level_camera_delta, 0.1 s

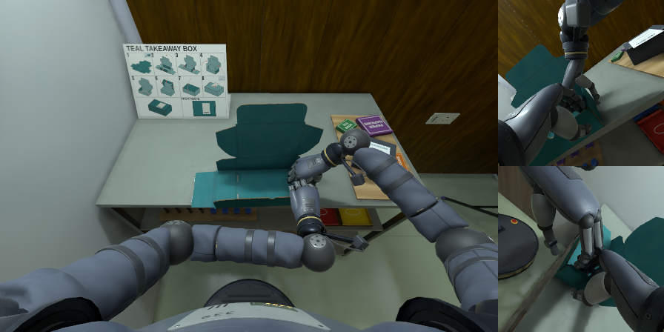R 182 594 346, 2 100 0, -100 2 -7, 28, tips 15 25 124, 21 68 126, 4 68 125, -13 69 121, -27 70 109. L 171 564 287, 5 88 48, -5 48 -87, 36, tips 15 -22 125, 21 -74 126, 3 -72 125, -12 -72 121, -27 -74 110. Base. Head 0 54. Camera 1438, 0 81 59, 100 0 0

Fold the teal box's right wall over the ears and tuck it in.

R501480510500503495499t500500500i500500500m500500500r500500500l500500500 L497519502494500503485t500499500i500521496m500500500l500500500 B500500500
